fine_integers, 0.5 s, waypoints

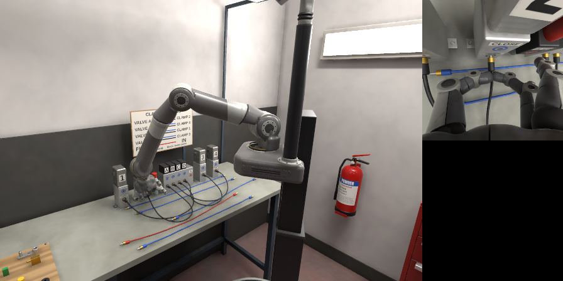R 665 35 50, 23 -49 -84, -62 -74 26, 0, tips 0 -12 158, 30 94 176, 0 8 163, -30 94 176. Base. Camera -34 1106 720, 29 -92 -27, -95 -30 2
66477,3549,5021,25474,-8251,5310,0,0,-1230,15818,3034,9437,17634,0,801,16306,-3034,9416,17626,0,0,0

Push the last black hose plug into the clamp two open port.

67331,2650,5116,25355,-8352,5437,0,0,925,14265,3034,9377,17700,0,-2811,13099,-3034,9395,17636,7,0,-5
